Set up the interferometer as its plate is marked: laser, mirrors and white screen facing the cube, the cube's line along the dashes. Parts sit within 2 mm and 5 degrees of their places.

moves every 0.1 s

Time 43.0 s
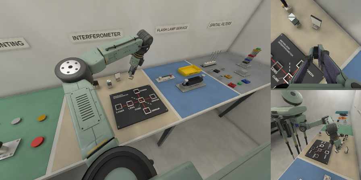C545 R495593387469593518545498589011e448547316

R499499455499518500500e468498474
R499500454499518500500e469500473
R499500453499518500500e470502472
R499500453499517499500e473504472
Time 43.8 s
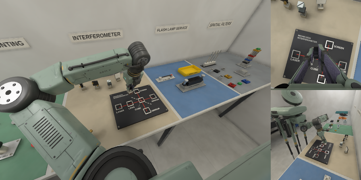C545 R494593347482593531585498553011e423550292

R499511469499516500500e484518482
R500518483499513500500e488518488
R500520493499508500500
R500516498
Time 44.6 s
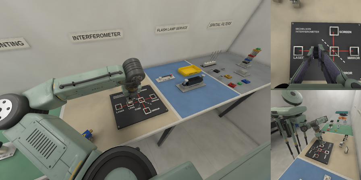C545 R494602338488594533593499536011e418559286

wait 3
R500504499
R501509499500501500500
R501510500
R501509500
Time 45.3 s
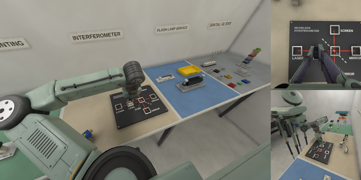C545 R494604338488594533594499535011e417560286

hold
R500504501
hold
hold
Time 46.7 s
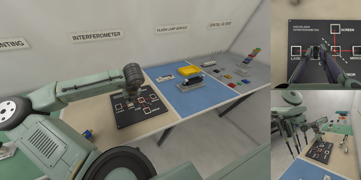C545 R494606338489594533594499535023e417561286

R500480500
R499466501
R498460503500499501540e506472496
R493463517501498501540e506471495
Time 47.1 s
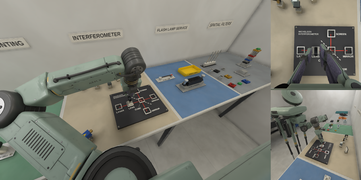C545 R494593338488594533594499535025e419554285

R487474532502498501540e505485500
R481491543502497501540e503498505
R479502548503496501535e504503509
R478506551504496502500e504505511
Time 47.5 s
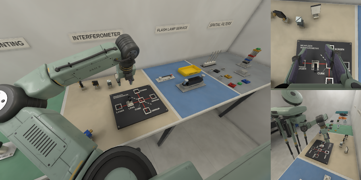C545 R487587355486593535592499540056e421551287

R478507552504496502500e505506513
R478507551504496502500e506506514
R478507550504496502500e507506515
R478506551505497502500e509505516
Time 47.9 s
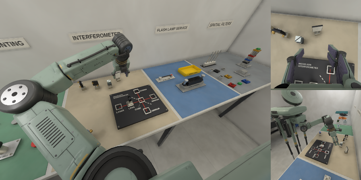C545 R476590380481590538589499546073e424553294

R478507550504497502500e510505517
R479507548504496502500e511506518
R482506543504497502500e511506517
R486504532503498501500e509505513
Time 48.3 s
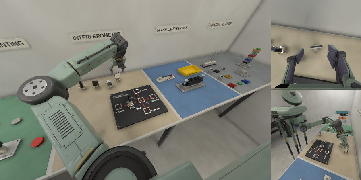C545 R468592399477588541587499550073e429555302

R490503522503499501500e506504509
R496502511502499501500e503501504
R499501504
hold
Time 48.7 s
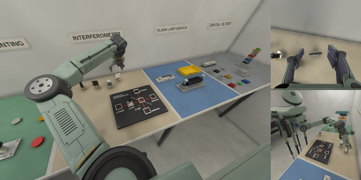C545 R466593404476587542586499551073e431556304

hold
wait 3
R500503500500498500500
R500508500500495500488
R500517500500493500500
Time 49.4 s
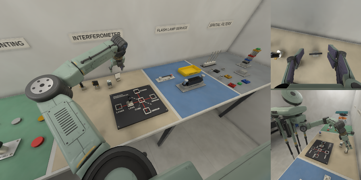C545 R466595404474587542584499554073e431557305

R500525499500494500500
R500528499500496500500
R501526500
R501520500
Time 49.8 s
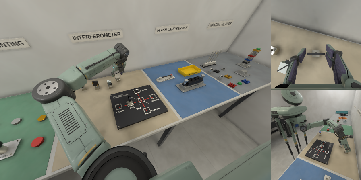C545 R466604403472587540581499559061e431562306

R500514500
hold
R500502500
hold
hold
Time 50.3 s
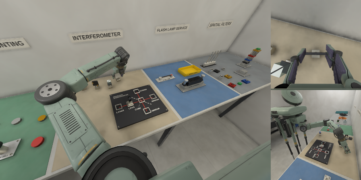C545 R466609403472587540581499559061e430564306

R500500500500500500460
R500500500500500500460
R500500500500500500460
R500500500500500500460
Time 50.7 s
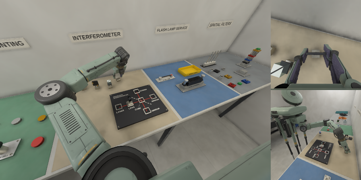C545 R466609403472587540581499559048e430564306

R500500500500500500460
R500500500500500500490
R500500500500500500490
R500500500500500500490
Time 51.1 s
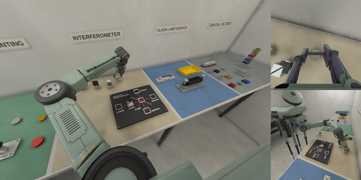C545 R466609403472587540581499559047e430564306

hold
hold
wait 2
R500491500e501492499
R500480500500501500500e502487499
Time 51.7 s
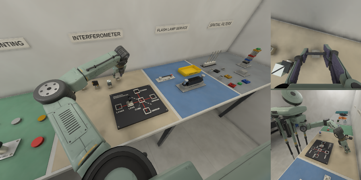C545 R466607403472587540581499559047e430563306

R502467498500503500500e502483497
R507461493500504500500
R519470481500505500500
R532484470500506500500
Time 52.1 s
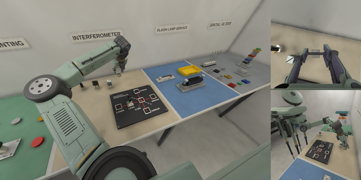C545 R472594398475587542585499553047e430556304

R537494465500506500500e497492493
R540498463500506500500e499492495
R540500462499506500500e501495499
R539501463499506500500e502496501
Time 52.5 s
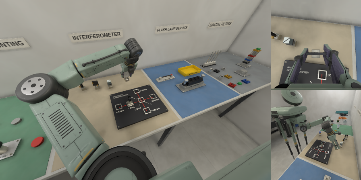C545 R489593382478587545589499545047e430553302

R539501463499506500500e505494503
R539502463499506500500e506495505
R532509471500505499500e505500506
R522518480500504499500e503504505
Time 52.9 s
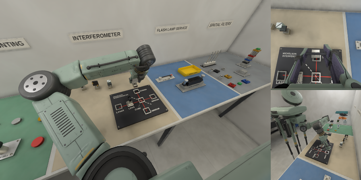C545 R503596368482587546593499538047e431552303

R512522489499503500500
R504518497
R501510500
R500503500
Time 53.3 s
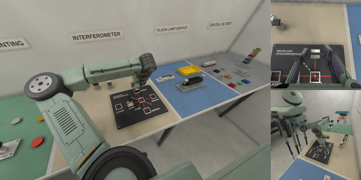C545 R505602366483587546593499536047e432554305

hold
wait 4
R500504499
R500509499
R500510500500501500500
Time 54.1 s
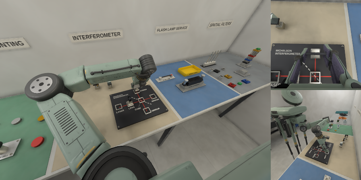C545 R505604366483587546593499536047e431555305

R500509500
hold
R500501500
hold
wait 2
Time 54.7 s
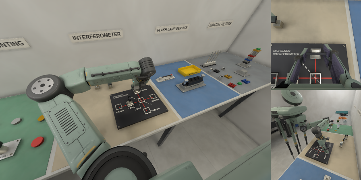C545 R505606366483587546594499535047e431557305

R500501500500500500513
hold
hold
hold
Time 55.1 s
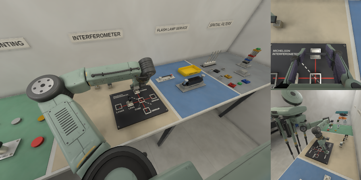C545 R505606366483587546594499535060e431557305

hold
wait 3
R500491500
R500481500
R500469500
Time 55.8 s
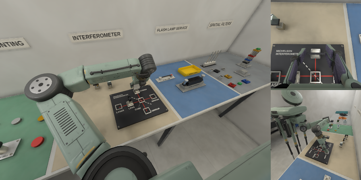C545 R505601366483587546594499535060e431555305

R497461501500500500506e502482494
R486462502499501499500e495485487
R472469505
R459485507498502499500
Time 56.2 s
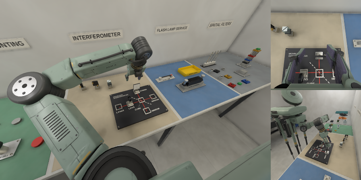C545 R497586368485588545594499534066e429550299

R451499508497503499500
R448506508497503499500
R447506508497503499500e479516472
R447505508497503500500e482513473
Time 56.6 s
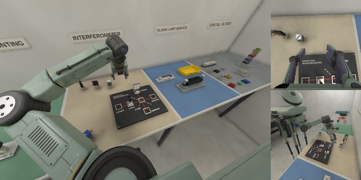C545 R474588371489590541596499530066e419557288

R448506508498503500500e485513476
R448506508498503499500e487514478
R449506508497503499500e491512484
R447506508497503500500e493511487
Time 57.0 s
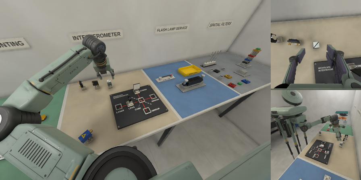C545 R452591375492592538597498525066e413563279

R449505508497503500500e495508490
R454505507498503500500e496506491
R458505507498503500500
R468504505
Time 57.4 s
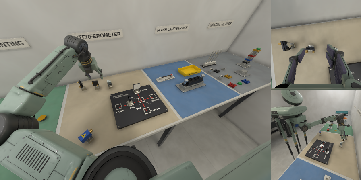C545 R432593378494594535598498520066e412566275

R478502503499501500500
R490501502
R497500501
hold
hold
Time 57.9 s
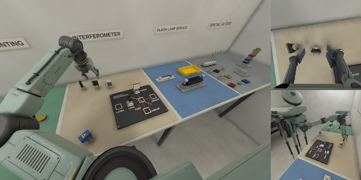C545 R428593378494594534598499520066e411567275

hold
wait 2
R501506500
R501514500500500500488
R501522500
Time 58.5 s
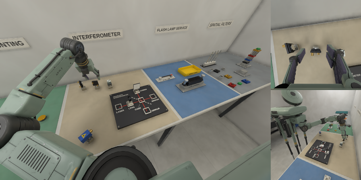C545 R428595379494594534598499520066e411569275

R500525500e498510497
R501525500500501500500
R501521500
R500517500
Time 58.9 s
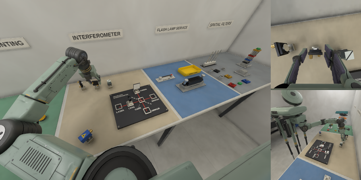C545 R429606379494594534598499519054e410574273

R500512499
R500506499
hold
hold
